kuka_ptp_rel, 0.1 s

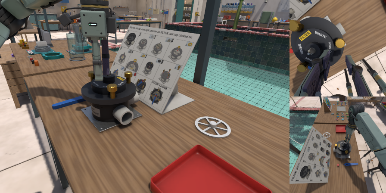R joints -59 116 58 111 53 107 149, 581 -39 178, -1 0 -100, -56 -83 0, 37. Torso joints 569. Camera 395 -466 331, 56 69 -45, 79 -62 3

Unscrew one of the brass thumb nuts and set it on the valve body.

PTP_REL {A1 1.55, A2 -0.45, A3 1.03, A4 -0.39, A5 1.12, A6 -0.31, A7 1.50}
